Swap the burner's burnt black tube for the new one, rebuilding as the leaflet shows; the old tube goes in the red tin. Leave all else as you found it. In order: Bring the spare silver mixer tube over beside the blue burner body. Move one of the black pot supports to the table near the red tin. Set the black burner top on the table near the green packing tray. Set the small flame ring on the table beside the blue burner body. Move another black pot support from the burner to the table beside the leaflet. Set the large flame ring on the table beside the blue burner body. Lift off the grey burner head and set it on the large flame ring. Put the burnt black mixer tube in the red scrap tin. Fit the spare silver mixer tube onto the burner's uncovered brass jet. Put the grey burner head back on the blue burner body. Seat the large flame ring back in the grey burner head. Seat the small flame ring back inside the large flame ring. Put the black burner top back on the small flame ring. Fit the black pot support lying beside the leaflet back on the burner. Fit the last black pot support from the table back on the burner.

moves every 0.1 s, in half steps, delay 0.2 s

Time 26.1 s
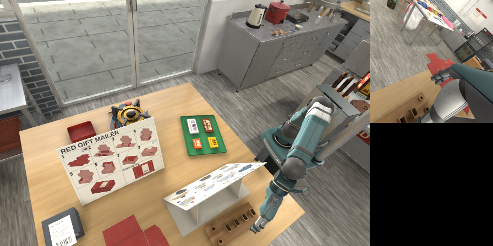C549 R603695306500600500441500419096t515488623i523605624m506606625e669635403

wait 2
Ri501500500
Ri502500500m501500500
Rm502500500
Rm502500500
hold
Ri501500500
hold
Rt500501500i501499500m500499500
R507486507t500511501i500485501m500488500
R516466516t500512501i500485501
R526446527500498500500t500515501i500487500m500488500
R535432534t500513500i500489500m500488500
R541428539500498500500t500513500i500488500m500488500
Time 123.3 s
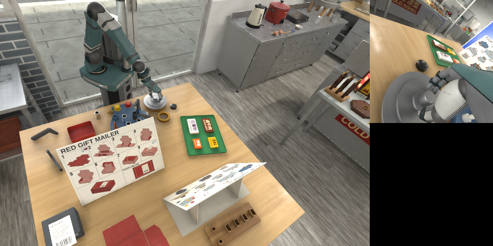C549 R485737499502600499585498448040t515519624i524575625m506574625e398631547

R477422465504516498500
R471422449506522497500t501505500i500497500m500497500
R464426442505526495500t500502500i500498500m500498500
R467440446505524495500t501507499i499496499m500496499
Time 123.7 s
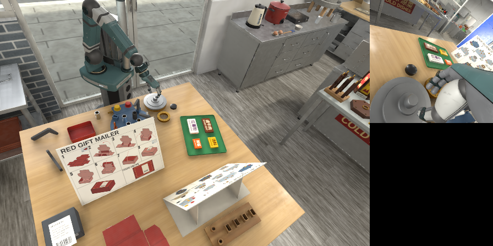C549 R483723495504600500582497443040t515519624i524575625m506574625e391628551

R470458453504520498500t500499500i499500500m501500500
R469478449504520498500i500500501m500501500
R464492442505524495500i500501501m500501501
R457500433505528493500t500499501
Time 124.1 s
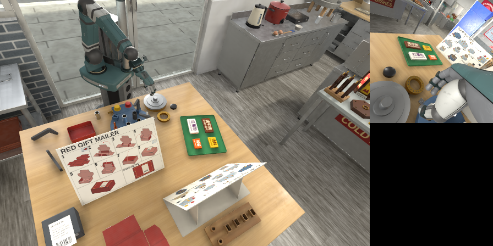C549 R476710485507600504571498429032t516524623i523571625m506571625e385627553

R452500425505530493500
R450500426505532493500
R453500429505530493500
R460502443503524494500
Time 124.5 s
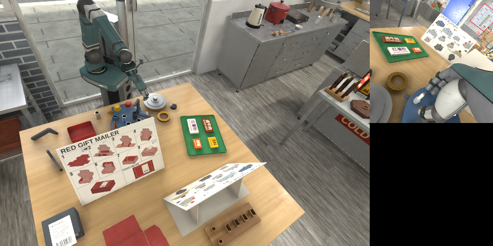C549 R468709471513599506555498416036t515521624i523572626m506572626e385628550

R470500455501518496500
R473500459501516496500
R473508459501516496500
R476530467502512498500
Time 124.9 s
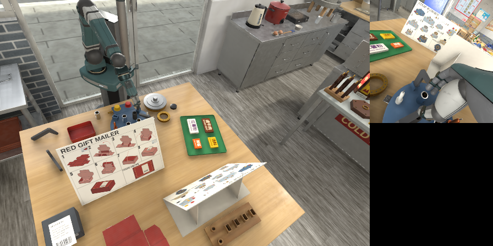C549 R461709459519598507538499408036t515522625i523572626m506572626e386628546

R481550476502508498500
R490558487
R495552495500502500500
R496530499
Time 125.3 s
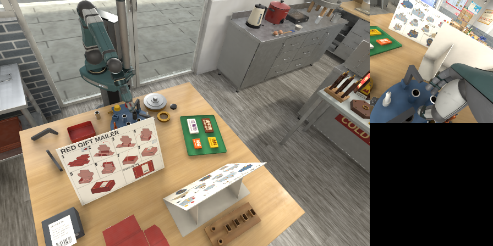C549 R456715452522597507529500404036t515522625i523572626m506572626e388629542

hold
R498500500
hold
R500502502
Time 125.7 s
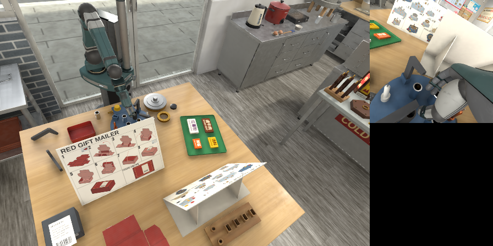C549 R456722451522597507528500404036t515522625i523572626m506572626e389630539

R504510512500498500500
R507518523500496500500
R508524529500494500500
R508526527
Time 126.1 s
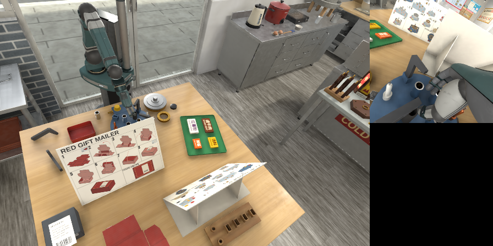C549 R456723453522597507529500404036t515522625i523572626m506572626e389630540

R504528518500498500500
R503530508500498500500
R502532504
R500528502
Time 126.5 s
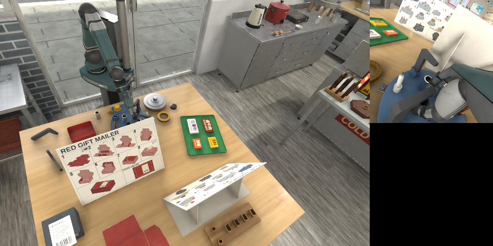C549 R457729458522597507532500405036t515522625i523572626m506572626e390630540

R500516500
hold
hold
Rt500506500i500494500m500494500
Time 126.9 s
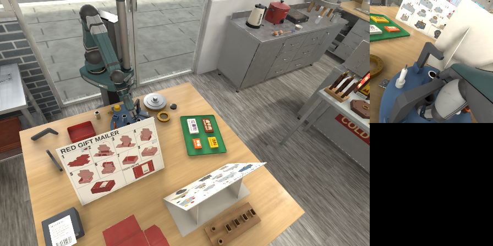C549 R458734458522597507532500405036t515522625i523572626m506572626e392631537

hold
Ri500493500m500494500
Rt500505500i500493500m500494500
Rt500505500i500493500m500494500
Rt500500499i500495500m500494500
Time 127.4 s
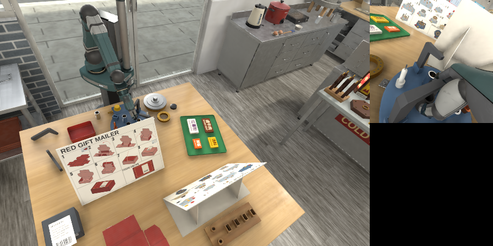C549 R458734458522597507532500405025t515526625i523567626m506567626e392631537

Rt500504499i500497499m500498499
Rt501509498i500496498m500497498
Rt501515497i499495498m500497498
Rt501515496i499494498m500496498
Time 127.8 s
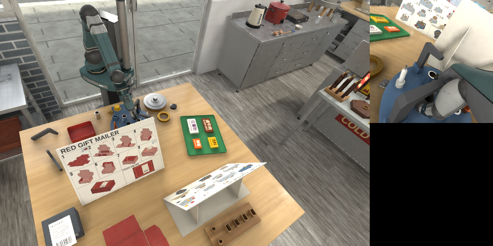C549 R458734458522597507532500405021t515526625i524562626m506562626e392631537

R500500500i499493498m499494498
Ri499492498
hold
hold
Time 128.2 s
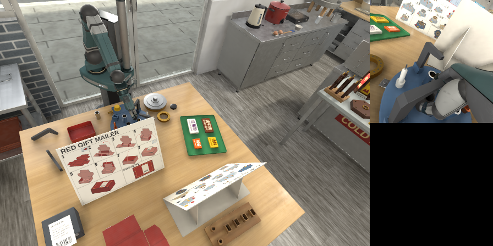C549 R458734458522597507532500405019t515529624i524563626m507563626e392631537

R500482500
R500464500
R498456496
R496454488500502500500
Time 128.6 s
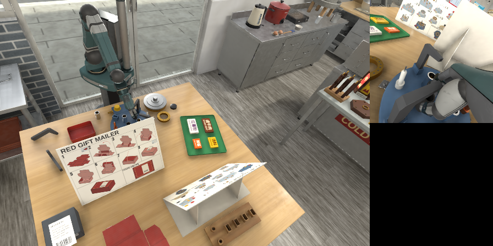C549 R458732458522597508532500405019t515529624i524562626m506563626e392631538

R495460474500504500500
R491460465500506500500
R492444473
R496424486
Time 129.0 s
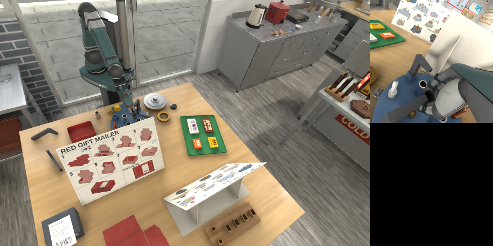C549 R457723454522597507530500405019t515529624i524562626m506563626e389630541

R493412495498502500500
R485418494500504500500
R456454484500510500500
R424494471500518500500
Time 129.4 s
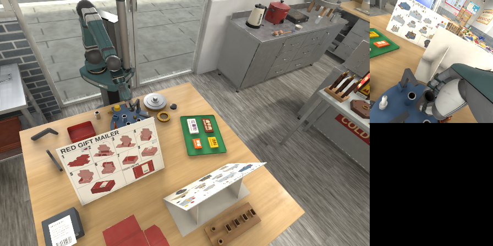C549 R455706451522597506528500404019t515529624i524562626m506563626e387629544

R405518464500522500500
R402524462500522500500
R400528462500522500500
R398530463498522502500t503513497i498492497
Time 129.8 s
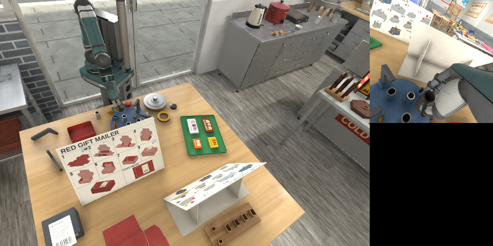C549 R439705445523597503515500401019t515529624i524562626m506563626e383628546

R398534463498522502500
R398536463500522502500
R400538462500522500500
R401540464498522500500
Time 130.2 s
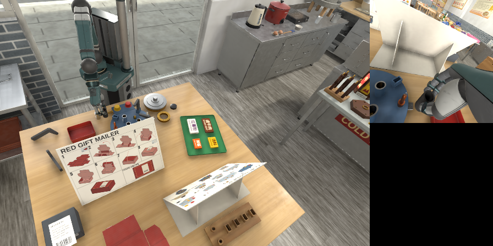C549 R419712437523597500499500400019t516528625i524562626m506562626e380628545

R401542464498520502500
R403540466500520502500
R418532470500516500500
R437524478498512500500
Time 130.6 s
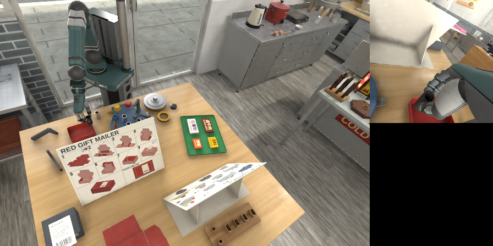C549 R399721429523597496483500401019t516528625i524562626m506562626e378629539

R464514488t500513497m501495498
R485506496500502500500
hold
R496498501
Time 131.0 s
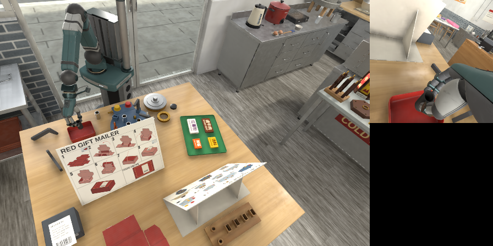C549 R389725425522597494476499403019t516528625i524562625m506562626e376631534

hold
hold
R500522500500500500500
R500542500
R500552500
